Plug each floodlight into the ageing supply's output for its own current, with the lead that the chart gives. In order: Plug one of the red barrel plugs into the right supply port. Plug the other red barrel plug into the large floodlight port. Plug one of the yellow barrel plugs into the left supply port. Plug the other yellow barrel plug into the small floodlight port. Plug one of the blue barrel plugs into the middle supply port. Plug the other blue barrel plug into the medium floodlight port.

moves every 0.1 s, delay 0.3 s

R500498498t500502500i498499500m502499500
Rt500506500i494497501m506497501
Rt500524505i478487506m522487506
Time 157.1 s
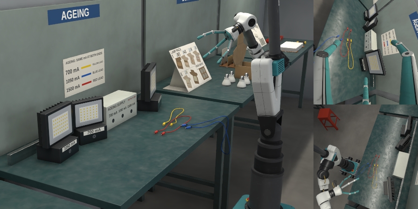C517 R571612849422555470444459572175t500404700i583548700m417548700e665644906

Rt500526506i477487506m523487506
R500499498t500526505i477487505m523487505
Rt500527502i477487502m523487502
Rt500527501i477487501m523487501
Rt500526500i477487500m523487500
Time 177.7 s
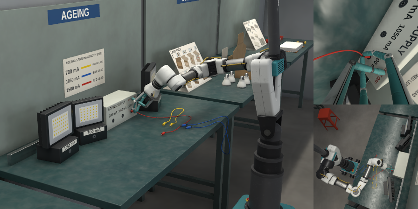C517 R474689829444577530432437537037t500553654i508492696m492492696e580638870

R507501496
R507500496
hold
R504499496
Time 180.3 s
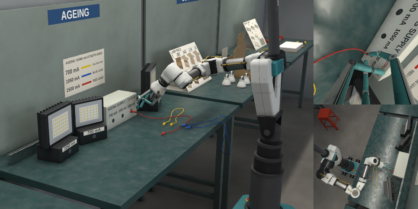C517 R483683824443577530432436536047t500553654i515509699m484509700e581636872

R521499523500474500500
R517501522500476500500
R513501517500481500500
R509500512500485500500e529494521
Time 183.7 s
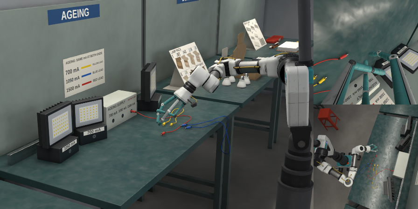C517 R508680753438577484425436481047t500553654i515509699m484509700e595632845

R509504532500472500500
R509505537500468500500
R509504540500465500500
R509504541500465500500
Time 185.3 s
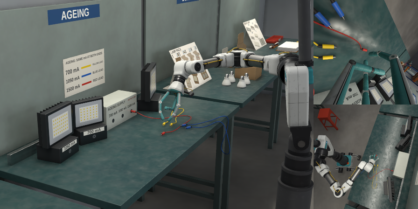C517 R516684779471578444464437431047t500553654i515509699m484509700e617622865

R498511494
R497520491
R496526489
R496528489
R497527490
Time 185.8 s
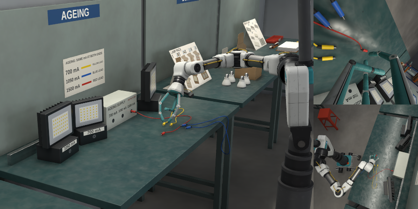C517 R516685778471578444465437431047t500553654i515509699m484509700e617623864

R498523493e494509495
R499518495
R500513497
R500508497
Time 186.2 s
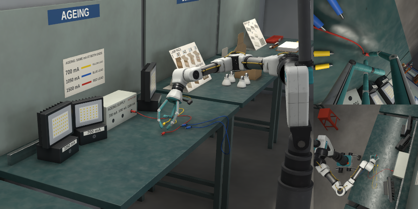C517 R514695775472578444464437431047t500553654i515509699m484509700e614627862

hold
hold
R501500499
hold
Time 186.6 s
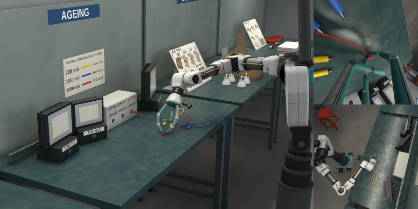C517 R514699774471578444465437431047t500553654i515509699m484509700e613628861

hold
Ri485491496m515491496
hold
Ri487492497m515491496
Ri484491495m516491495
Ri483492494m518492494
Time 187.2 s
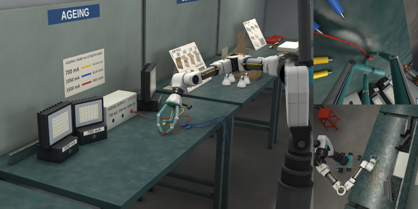C517 R514700774471578444464437431046t500553654i515509699m485509700e613629861

Ri480492492m520492492
Ri477493490m523493490
Ri476495490m524495490
Ri475496490m525497490
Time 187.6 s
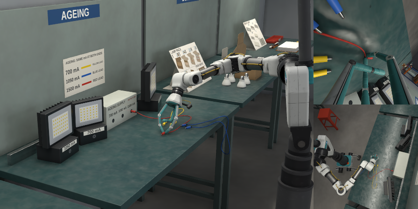C517 R514699774471577444465437431034t500553654i508502699m492502699e613629861

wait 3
R501493499
R501484500
R501471502
R502460505
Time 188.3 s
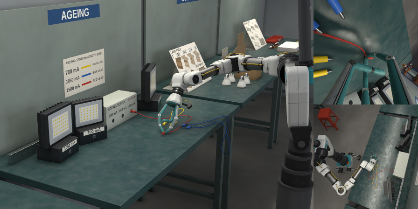C517 R514699774471577444465437431034t500553654i508503699m492503699e613629861

R503454508
R504452511500499500500e508479507
R503455511
R503460510
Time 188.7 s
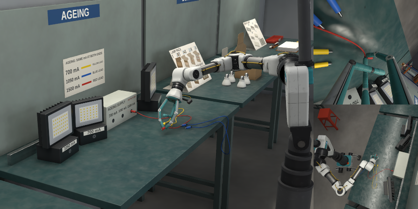C517 R514691775471578444464437431034t500553654i508502699m492503699e614626862

R503468507
R502475505
R502483503
hold
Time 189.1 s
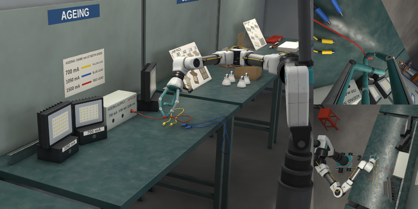C517 R515678779471578444465437431034t500553654i508502699m492503699e616620864

hold
hold
hold
hold
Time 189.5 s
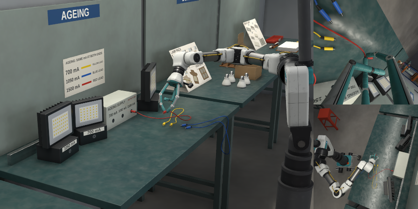C517 R515673780472578444465437431034t500553654i508502699m492503699e617618865

hold
R503500507500504500500
R505501516500507500500
R508503528500512500500
R511505537500516500500
R513506545500519500500e541500519
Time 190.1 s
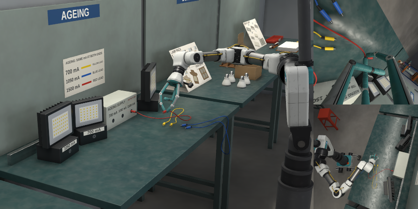C517 R515673781471578444464437431034t500553654i508502699m492503699e617618865

R514507551500522500500e545499519
R515507555500523501500
R515508556500524500500
R516508556500524500500
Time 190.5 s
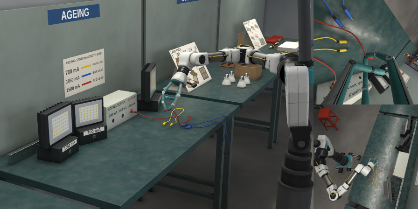C517 R518675793462578450453437438034t500553654i508502699m492503699e626618870

R515508556500525500500
R515507556501525500500
R515508556501525500500
R515507556501525500500
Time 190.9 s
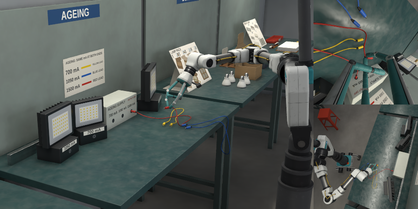C517 R521677812450577461439437452034t500553654i508502699m492503699e641619875

R515508556500525500500
R514507556500525501500
R514507556500525501500
R514507556501524500500
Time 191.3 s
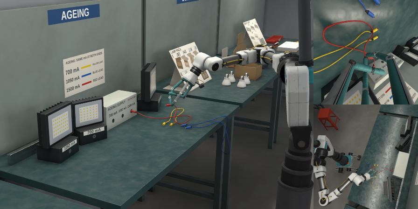C517 R525680831442578476428437470034t500553654i508502699m492503699e653620877

R513508556501524500500
R512508555501524500500
R509510553500523500500
R501512543500519500500e501500500
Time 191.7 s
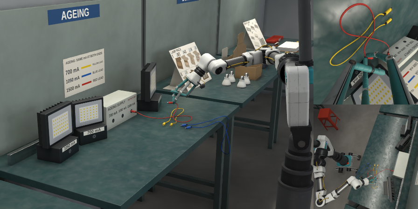C517 R529683849437578491423437490034t500553654i508502699m492503699e662620878

R491515533500514500500
R484516521
R482515512
R484512505
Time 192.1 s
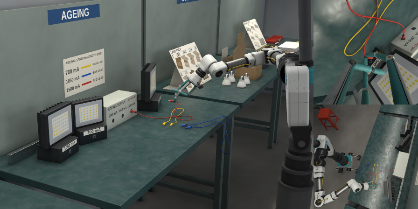C517 R531687866437578506423437508034t500553654i508502699m492503699e666620878

R488508502
hold
hold
hold
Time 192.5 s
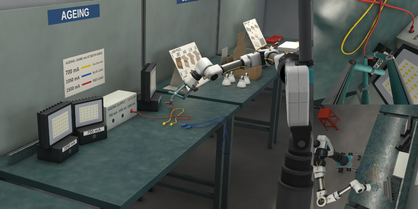C517 R525692871438578509423437511034t500553654i508502699m492503699e661622878

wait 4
R500498498
hold
hold
hold
R498497501500501500500
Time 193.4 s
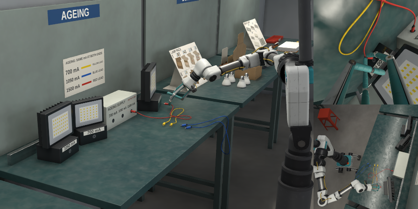C517 R524693871438578509423437511034t500553654i508502699m492503699e659622878

R496497502500502499500
R494496504500502498500
R492496505500502497500
R493497505500502498500
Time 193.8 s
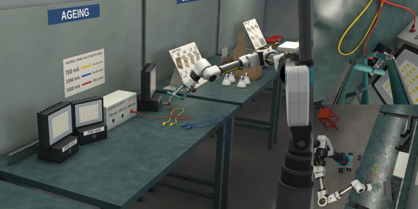C517 R523692871438578509423437512034t500553654i508502699m492503699e659622878

R494498504
R496499502500501499500
R498499501
hold
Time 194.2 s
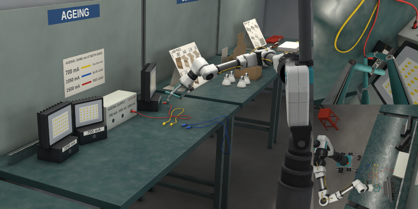C517 R521692873440579510422439513034t500553654i508502699m492503699e656622878

R500499500
hold
hold
hold
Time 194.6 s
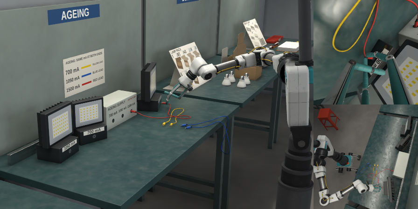C517 R520692874441580511421440514034t500553654i508502699m492503699e654623877

R500500499
R499501500
R498502501
R497501501
R497500501
R496500501
R496499500
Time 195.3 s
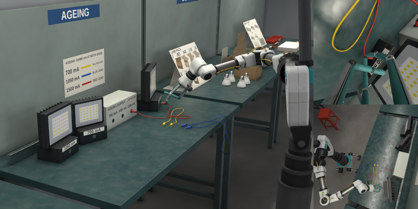C517 R520693874441580511421440514034t500553654i508502699m492503699e654623877

R495498500
R494496499
R493495499
R492495499
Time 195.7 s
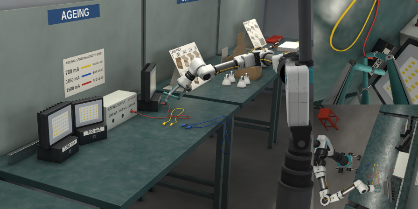C517 R519693875441580511421440514033t500553654i508501699m492502699e652623877

R492495499
hold
hold
hold
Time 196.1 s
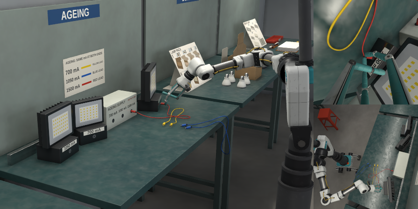C517 R517693875441580511421440514033t500553654i507498698m492500698e651623877

hold
R496496498
R495495498
R493495497
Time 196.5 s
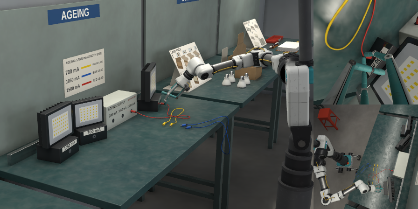C517 R516693875441580511421440514034t500553654i507496697m492497697e650623877

R492494497
R490494497
R490494498
R489495498
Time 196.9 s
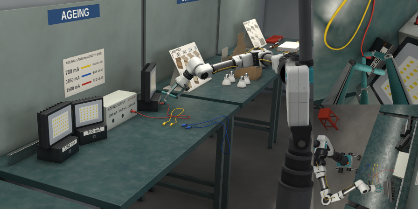C517 R516692875441580511421440514035t500553654i507494697m492496697e650623877

R489495498i488513499m515511499
Ri487512498m517510498
Ri485511497m520508497
R497497498i483510496m523506495
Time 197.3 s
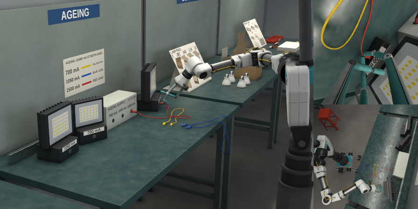C517 R514692875441580511421440514037t500553654i507493696m492493696e648623876

R500499498i481508495m525505494
R504500498i479507494m526504492
R507502498
R508502498
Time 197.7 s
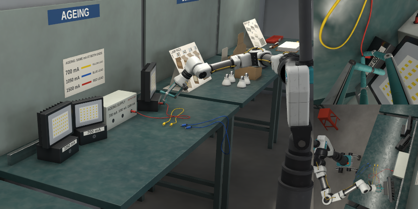C517 R514692875442581511421441514037t500553654i508493697m492493697e647623876

R508502498
R507501498
R507500497
hold
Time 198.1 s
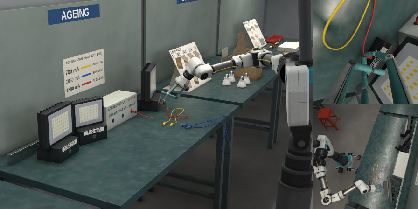C517 R516693875441580511421440514033t500553654i509499698m494499699e650623877

hold
hold
R503498499
hold
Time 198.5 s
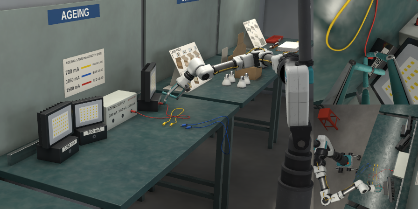C517 R517693875441580511422440514034t500553654i509503699m494503699e651624877

hold
Ri510506500m488507500
Ri511506499m490506498
Ri511506499
Ri506503500m493503500
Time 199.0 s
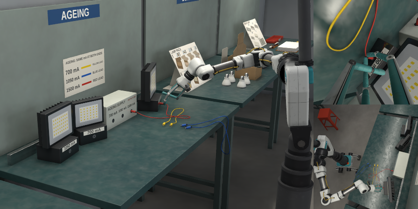C517 R517693875441580511422440514034t500553654i509504699m494503700e651624877

Ri498500501m499501501
Ri496499501
Ri496498501m502499501
hold
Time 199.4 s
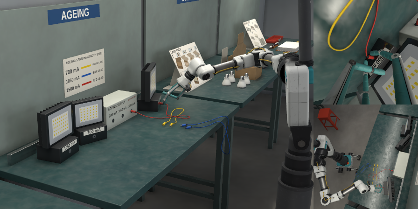C517 R518693875441580511421440514051t500553654i520510698m483509698e652623877

hold
Ri499500500
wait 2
R506490498e504495501
R512481497e510492502
R523471495e524487504
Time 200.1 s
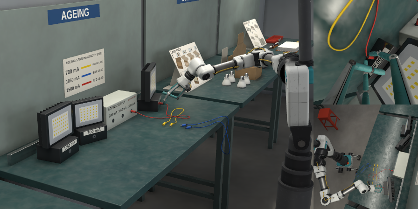C517 R518693875441580511421440514046t500553654i515509700m485509699e652623877

R532467491500498500500
R531470482500491501500
R525477471499482501500
R514487460499473501500
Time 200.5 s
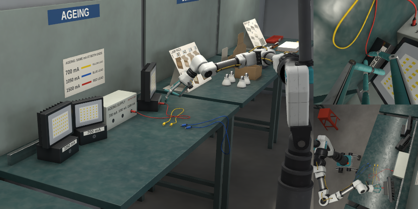C517 R520689875441580511422440514046t500553654i515509700m485509699e655621878

R503495453498466502500
R496499449498462502500
R493501447498460503500
R491502446498460503500
